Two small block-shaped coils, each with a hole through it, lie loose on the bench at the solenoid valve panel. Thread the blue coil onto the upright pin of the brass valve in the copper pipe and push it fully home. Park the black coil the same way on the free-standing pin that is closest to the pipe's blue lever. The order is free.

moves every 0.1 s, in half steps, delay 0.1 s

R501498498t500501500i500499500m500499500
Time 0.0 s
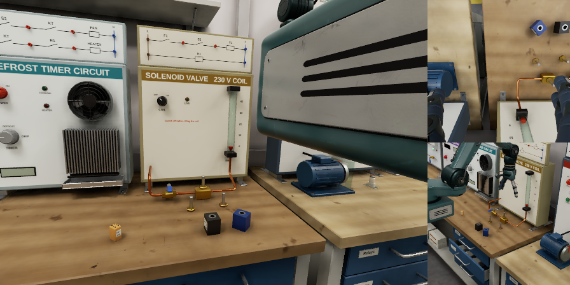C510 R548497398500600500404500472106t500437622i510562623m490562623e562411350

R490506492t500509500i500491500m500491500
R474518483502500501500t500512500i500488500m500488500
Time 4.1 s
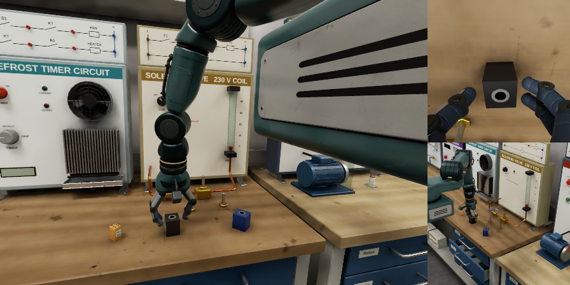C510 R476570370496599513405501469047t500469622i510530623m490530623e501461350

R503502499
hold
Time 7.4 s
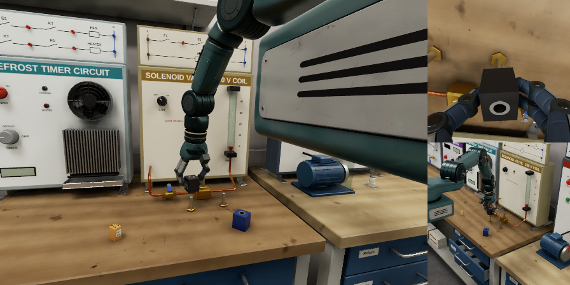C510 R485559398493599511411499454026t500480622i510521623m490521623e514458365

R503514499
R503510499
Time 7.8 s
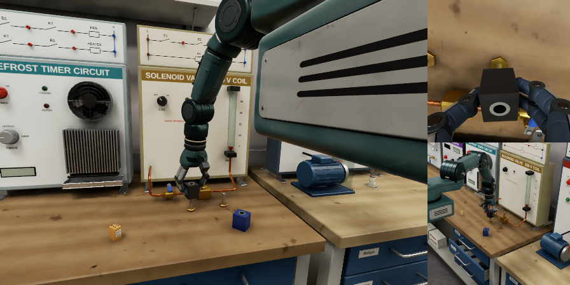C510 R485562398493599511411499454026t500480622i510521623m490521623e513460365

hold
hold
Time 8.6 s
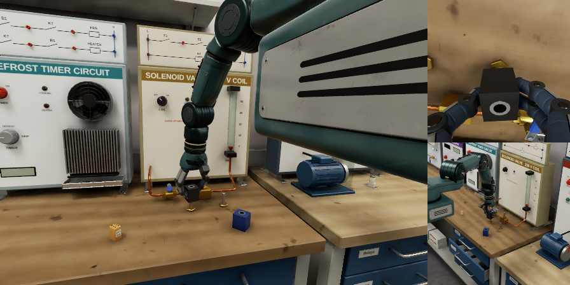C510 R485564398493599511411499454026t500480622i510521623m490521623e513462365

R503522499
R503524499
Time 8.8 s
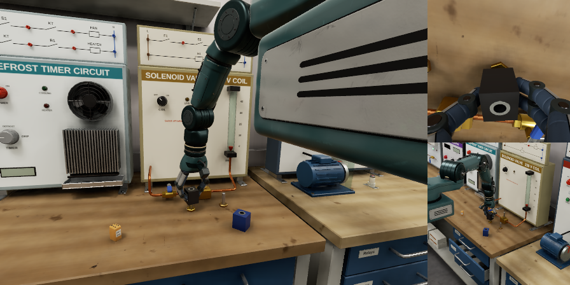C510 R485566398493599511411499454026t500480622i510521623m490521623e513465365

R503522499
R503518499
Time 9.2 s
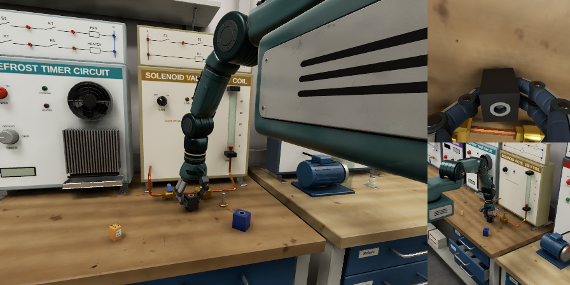C510 R485571398493599511411499454026t500480621i510521623m490521623e513469365

hold
R503510499
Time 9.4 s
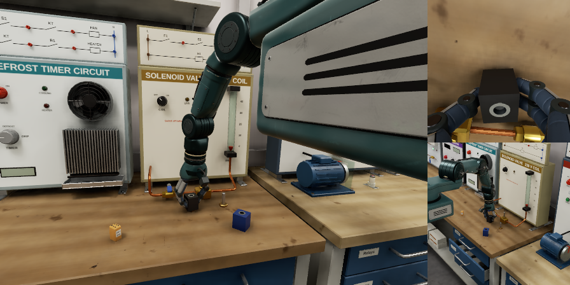C510 R485571398492599512411499454026t500480621i510520623m490520623e513470365

R504500499
R504494499
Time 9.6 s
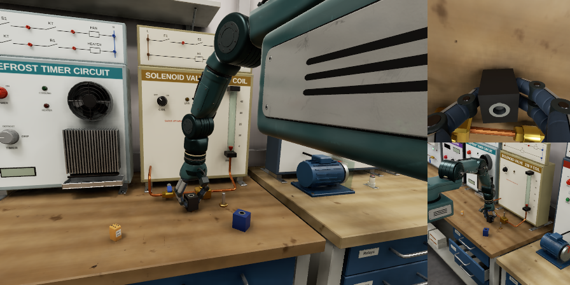C510 R485571398492599512411499454026t500480621i510520623m490520623e513470365

hold
hold
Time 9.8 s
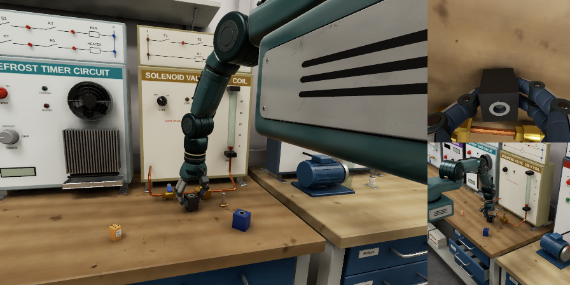C510 R485571398493599511411499454026t500480621i510521623m490520623e513469365

Rt500519493i500485495m500485495
R503496499t500506498i500495499m500495499
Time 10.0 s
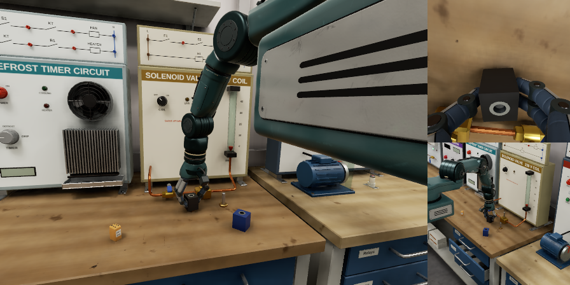C510 R485571398493599511411499454026t500480621i510521623m490521623e513469365

R503494499t500499500i500501500m500501500
R503492499t500498500i500502500m500502500
R503476499t500497500i500503500m500503500
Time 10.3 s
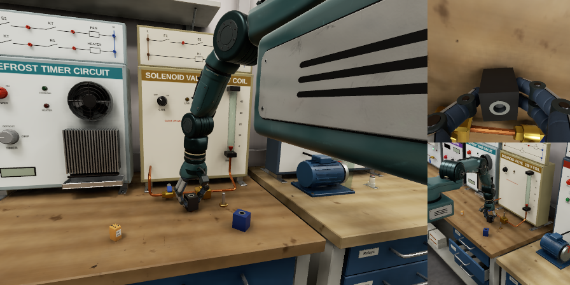C510 R485570398493599511411499454030t500478622i510522623m490522623e513468365

R505460497499498502500t500496500i500503500m500503500
R521446488499492502500t500488500i500511500m500511500
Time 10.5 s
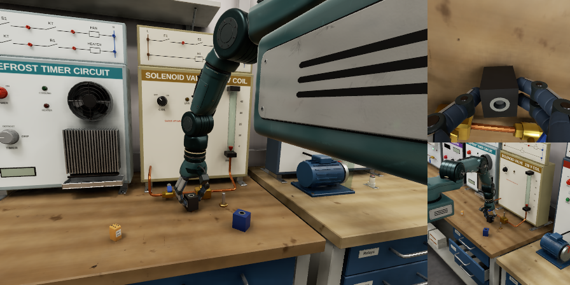C510 R485568398493599511411499454032t500477622i510523623m490523623e513466365

R540442475502486501500t500484501i500515500m500515500
R563458462504478501500
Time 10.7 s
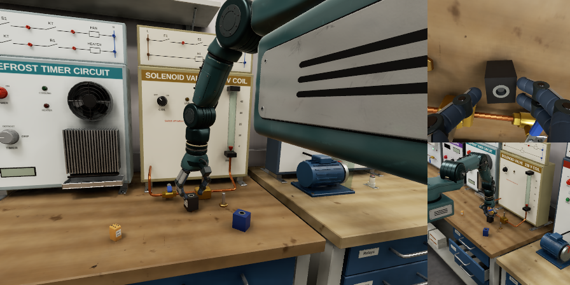C510 R486563397492599511413498451039t500473622i510527623m490526623e514460365

R579480453503472503500t500492500
R586494451503468503500
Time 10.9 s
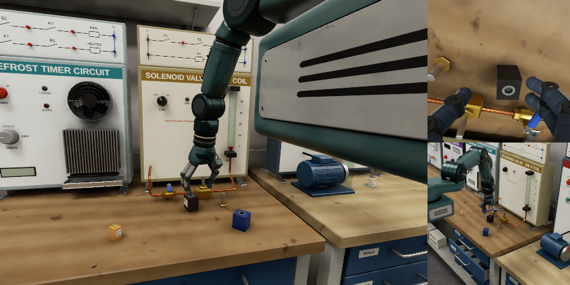C510 R495557392490599512419499442061t500462623i510537623m490537623e521450364

R586502451504468501500
R583508454504468501500m500501500
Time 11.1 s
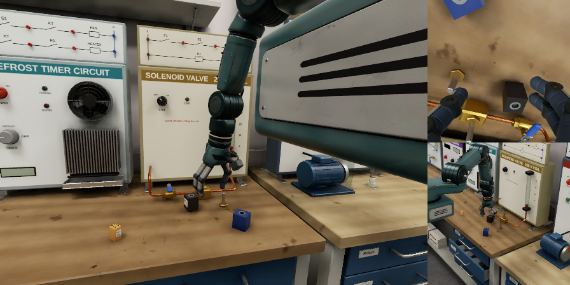C510 R504557387487598512426499432064t500460622i510539623m490539623e530448362

R573514457503468503500
R554516465503470503500
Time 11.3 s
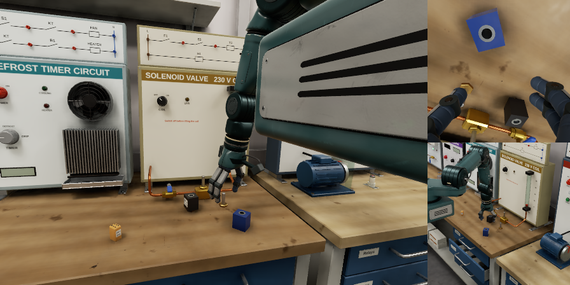C510 R511558383486598513433500426065t500460622i510539623m490539623e535449359

R533514477503474503500
R514508490501484503500
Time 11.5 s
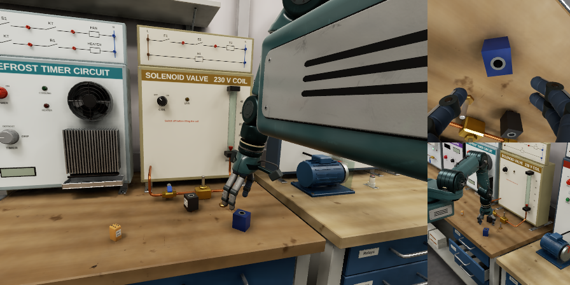C510 R517560379483598512442500419065t500460622i510539623m490539623e544453353

hold
hold
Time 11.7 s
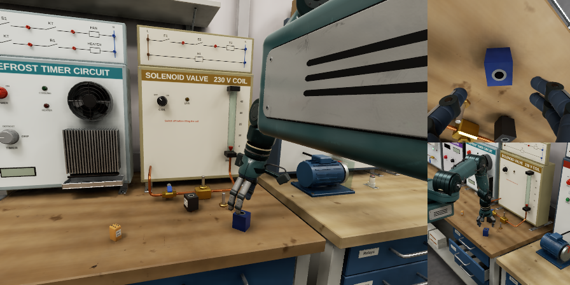C510 R519561378481598512447500415065t500460622i510539623m490539623e548455350

R500500500
hold
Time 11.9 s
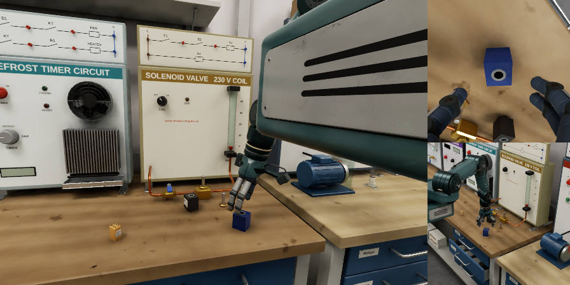C510 R519561378481598512448500415065t500460622i510539623m490539623e548455350

R503506497t500505500i500495500m500495500
R503518497
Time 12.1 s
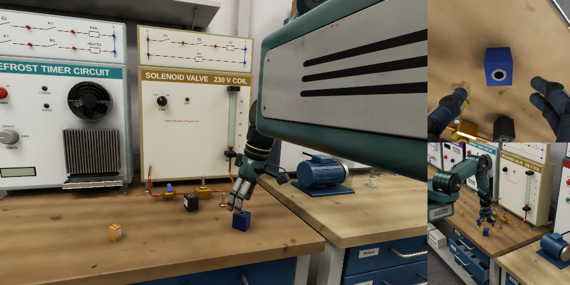C510 R519561378481598511447500415065t500460622i510539623m490539623e548456350

R503528497i500495500m500495500
R503538497t500504500i500495500m500495500
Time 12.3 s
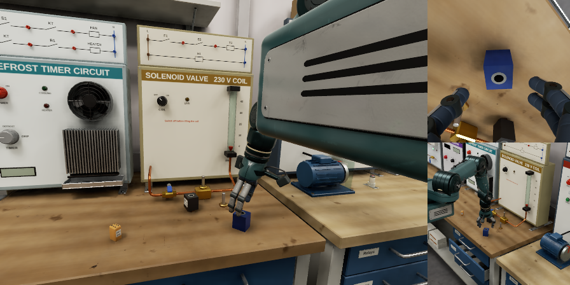C510 R519563378481598511448500415059t500463622i510536623m490536623e548457350

R503538499t500501500i500499500m500499500
R503528499t500506500i500495500m500495500
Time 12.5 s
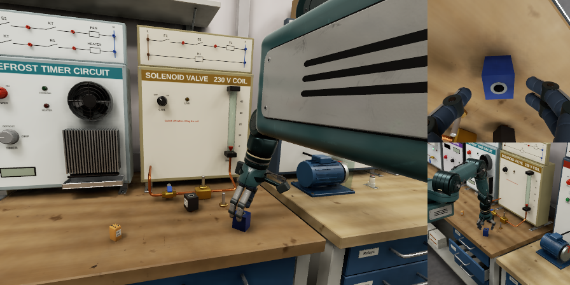C510 R519567377481598511447500415055t500465622i510534623m490534623e548461350

R501516498t500503500i500498500m500498500
R501506498t500506499i500495499m500495499
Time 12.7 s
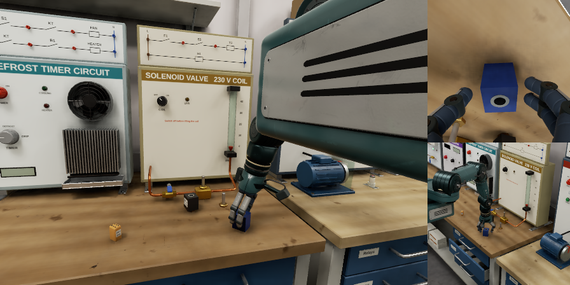C510 R520571377481598511447500415050t500467622i510532623m490532623e548465351

Rt500501500i500499500m500499500
Rt500499500
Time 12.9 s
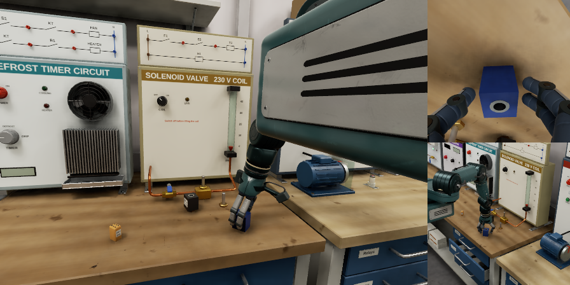C510 R519572377481598511447500415047t500469622i510530623m490530623e548465351

Ri500501500
R501500498t500505500i500495500m500495500
R501502498t500505500
R499502497i500495500m500495500
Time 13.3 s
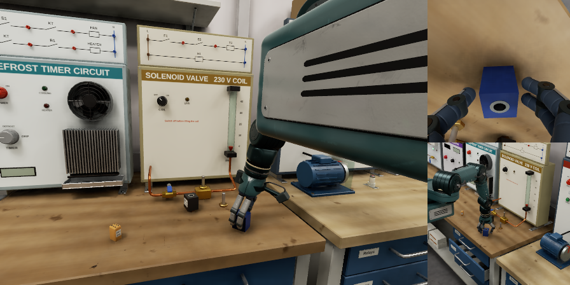C510 R519572377481598511447500415043t500471622i510528623m490528623e548466350

R501502498t500505500i500495500m500495500
Ri500495500m500495500
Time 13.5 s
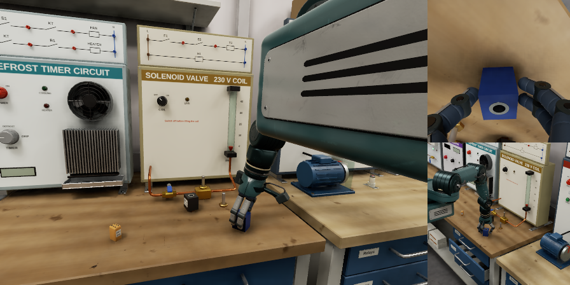C510 R519572377481598511447500415038t500473622i510526623m490526623e548466350

R501500498t500505500i500495500m500495500
Rt500504500i500495500m500495500
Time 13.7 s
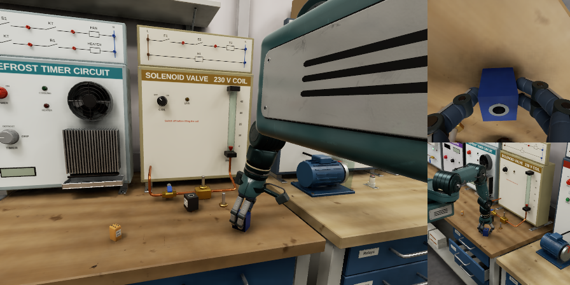C510 R519572377481598511447500415033t500476622i510523623m490523623e548466350

Rt500499500i500495500m500495500
Rt500505499i500496499m500496499
Rt500515495i500490497m500490497
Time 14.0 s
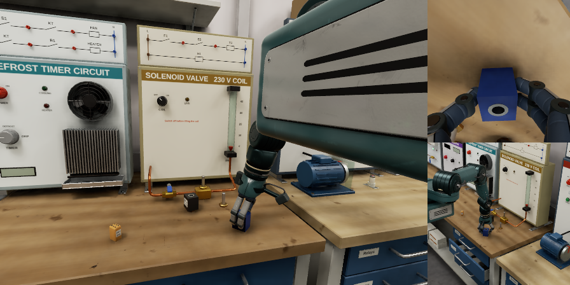C510 R519572377481598511447500415030t500476622i510520623m490520624e548466350

R501488498t500525490i500484494m500484494
R501468498t500525489i500483493m500483493
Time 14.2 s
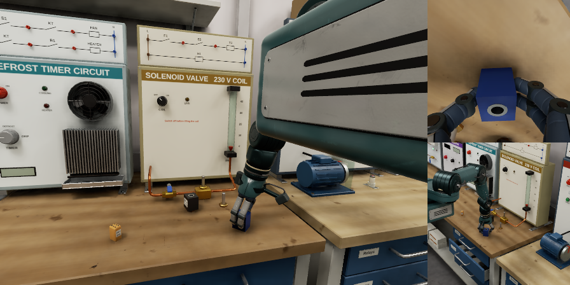C510 R519572377481598511447500415028t500478622i510520623m490520623e548466350

R499444504500504500500t500525489i500481493m500481493
R491422514500512500500
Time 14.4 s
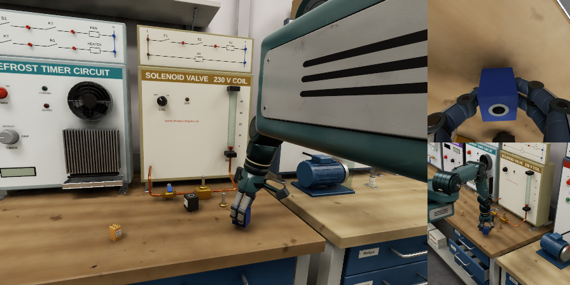C510 R519566378481598512446500416026t500479622i510520623m490520623e548460350

R478418533500518500500
R465430556500522500500
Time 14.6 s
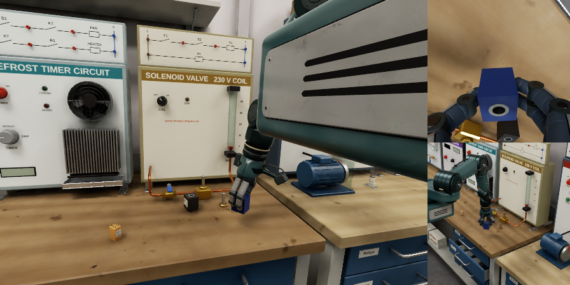C510 R518559380482598513442500418026t500479622i510520623m490520623e547455351

R453446571500524500500
R449462578501524498500
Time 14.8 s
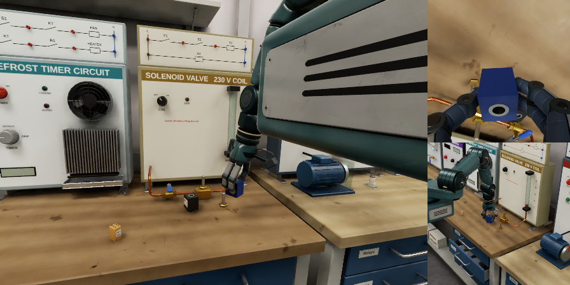C510 R513552387483597514435500424026t500479622i510520623m490520623e543448356

R446472581501526498500
R445478583502526501500
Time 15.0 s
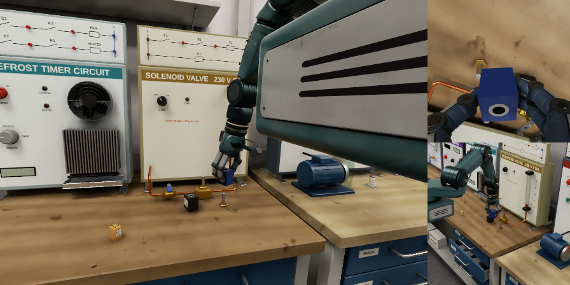C510 R507549396485598515429500430026t500479622i510520623m490520623e538445361

R449482582502526501500
R452486579502526501500
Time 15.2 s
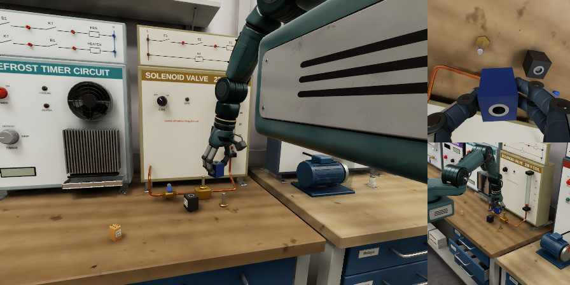C510 R501547406487598517422500437026t500479622i510520623m490520623e533447365

R459488564502524501500
R470490545502520501500
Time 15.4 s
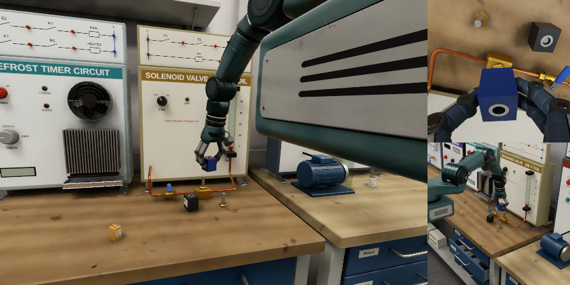C510 R495545416489598518415500447026t500479622i510520623m490520623e528453369

R485492525502514501500
R497494509
